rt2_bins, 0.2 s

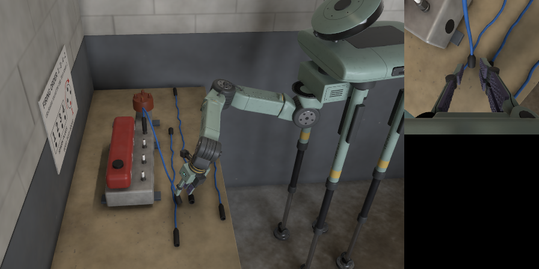R 786 202 81, 27 -28 -92, -92 -37 -16, 33. Base. Camera 1009 1198 1091, -22 -77 -60, -96 27 2

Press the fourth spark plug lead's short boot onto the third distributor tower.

0 132 124 115 122 125 126 190 128 128 128
